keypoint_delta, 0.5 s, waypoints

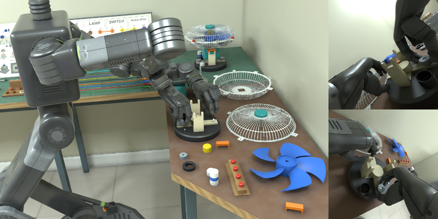R 12 640 1112, 0 100 0, 79 0 -62, 28, tips 15 25 125, 24 68 126, 7 68 126, -10 40 66, -21 39 60. L 132 637 1156, 27 78 -56, -34 62 70, 29, tips 15 -25 124, 24 -69 125, 6 -69 126, -10 -40 66, -21 -39 60. Camera 688, -3 47 88, 100 7 0

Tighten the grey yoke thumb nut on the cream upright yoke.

R501501500508500494492500507t500506500i500494500m500494500r500500500l500500500 L501507501493511511504492489t497515501i500501500m500501500r500500499l500500500
